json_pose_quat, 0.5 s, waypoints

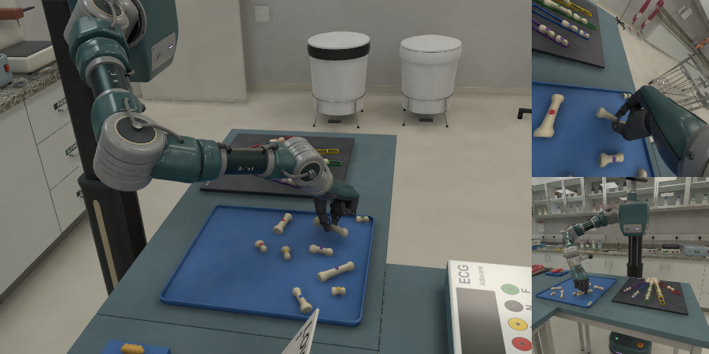R 511 -139 37, -1 0 -100, 55 84 0, 0, tips 15 35 124, 16 56 126, 6 44 68, -10 40 60, -21 40 55. Base. Camera 651 -1130 687, -24 85 -47, 97 24 -6
{"arm": {"position": [0.511, -0.139, 0.037], "rotation": [0.004, -0.287, -0.958, 0.000], "gripper": 0.000, "thumb": [0.015, 0.035, 0.124], "index": [0.016, 0.056, 0.126], "middle": [0.006, 0.044, 0.068], "ring": [-0.010, 0.040, 0.060], "little": [-0.021, 0.040, 0.055]}, "base": [0.000, 0.000, 0.000]}

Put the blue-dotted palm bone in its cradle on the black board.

{"arm": {"position": [0.441, -0.051, 0.060], "rotation": [0.004, -0.238, -0.971, -0.001], "thumb": [0.016, 0.045, 0.122], "index": [0.018, 0.045, 0.122], "middle": [0.006, 0.044, 0.064], "ring": [-0.010, 0.040, 0.058], "little": [-0.021, 0.041, 0.051]}}
